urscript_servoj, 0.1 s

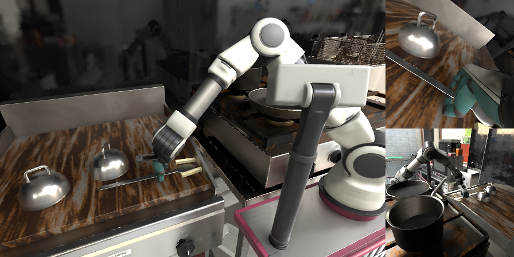R joints -40 44 41 104 -81 62 128, 586 439 -4, 0 3 -100, 100 -2 0, 13, tips 17 27 106, 17 67 107, 7 44 74, -10 40 66. Camera -6 533 497, 83 -32 -46, -36 -93 -1
servoj([-0.6897, 0.7757, 0.7165, 1.8066, -1.4183, 1.0738, 2.2315])
rq_move(220)
set_thumb([0.017, 0.027, 0.106])
set_index([0.017, 0.067, 0.107])
set_middle([0.007, 0.044, 0.074])
set_ring([-0.010, 0.040, 0.066])

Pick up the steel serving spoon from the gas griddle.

rq_move(228)
set_thumb([0.017, 0.028, 0.106])
set_index([0.017, 0.063, 0.107])
